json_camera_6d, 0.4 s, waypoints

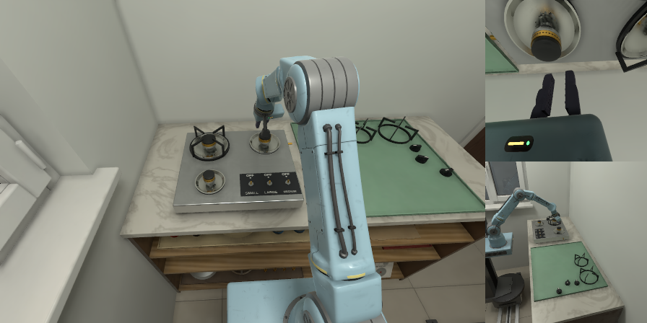R 63 -143 835, -10 41 91, -96 20 -20, 19. Base. Camera 1542, 0 -68 -73
{"arm": {"position": [0.063, -0.143, 0.835], "rotation": [0.265, 0.888, -0.376, -0.959, 0.204, -0.195], "gripper": 0.019}, "base": [0.000, 0.000, 0.000]}

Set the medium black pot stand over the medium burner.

{"arm": {"position": [0.184, -0.164, 0.867], "rotation": [-0.138, 0.908, -0.396, -0.989, -0.105, 0.104], "gripper": 0.019}, "base": [0.000, 0.000, 0.000]}
